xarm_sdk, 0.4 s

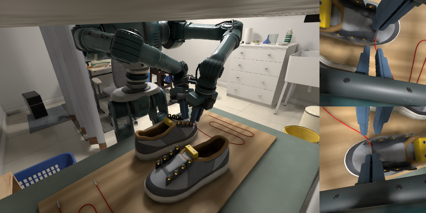R 373 40 97, 50 -24 -83, 8 -94 33, 2. L 432 40 112, -23 -6 -97, -2 100 -5, 13. Base. Camera 832 -354 447, -77 46 -45, 53 85 -6
right.set_servo_cartesian([373.5, 40.4, 96.6, 158.7, -26.7, 14.9])
right.set_gripper_position(19)
left.set_servo_cartesian([432.1, 40.3, 112.4, -176.8, -13.6, -179.5])
left.set_gripper_position(98)
base.move(0.0, 0.0, 0.0)

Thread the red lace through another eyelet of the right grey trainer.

right.set_servo_cartesian([361.0, 40.0, 104.3, 162.4, -27.5, 12.3])
right.set_gripper_position(0)
left.set_servo_cartesian([428.5, 41.9, 117.2, -173.4, -17.8, -180.4])
left.set_gripper_position(152)
base.move(0.1, 0.1, 0.0)
